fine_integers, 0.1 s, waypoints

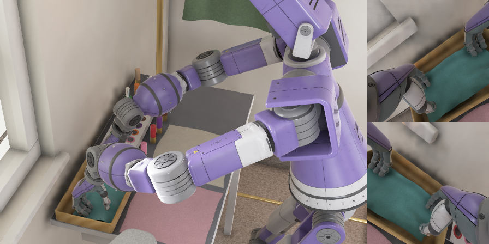R 541 36 30, -34 0 -94, 94 0 -34, 42, tips 15 19 124, 21 75 125, 4 75 125, -12 76 122. L 542 211 33, -34 0 -94, -94 0 34, 42, tips 15 -19 124, 21 -75 125, 4 -75 125, -12 -76 122. Base. Camera 66 1254 1281, 17 -76 -63, -97 -25 4
54121,3613,3006,-20337,-20339,3514,4179,1498,1859,12417,2069,7543,12490,397,7531,12521,-1244,7557,12202,54202,21064,3342,20303,-20318,-3526,4167,1482,-1871,12422,2074,-7526,12543,395,-7550,12547,-1249,-7579,12186,0,0,0

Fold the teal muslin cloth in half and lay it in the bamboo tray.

54113,3625,2904,-20451,-20397,3458,4202,1508,1847,12417,2066,7550,12487,398,7581,12523,-1246,7539,12198,54205,21065,3141,20317,-20340,-3510,4110,1476,-1882,12423,2078,-7483,12470,393,-7489,12476,-1252,-7565,12185,9,-14,3
